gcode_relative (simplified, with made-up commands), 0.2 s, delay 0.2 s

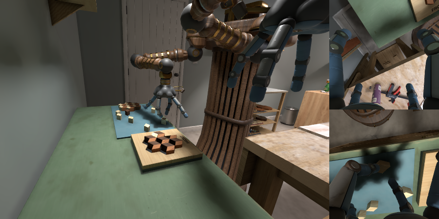R 495 -61 77, 1 1 -100, 93 37 1, 38, tips 0 -29 178, 146 0 158, 0 29 179, -143 0 160. L 632 528 335, 0 0 -100, 0 -100 0, 195, tips 0 110 179, 110 0 179, 0 -110 179, -110 0 179. Base. Camera 1018 635 377, -58 -76 -30, -80 59 4

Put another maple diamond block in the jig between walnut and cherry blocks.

T1 G91 G1 X-0.2 Y-0.2 Z-0.6 A0.0 B0.0 C0.0 S38.5
T1 M100 (ring) -1.9 0.0 -1.0
T2 G91 G1 X0.3 Y0.4 Z-0.3
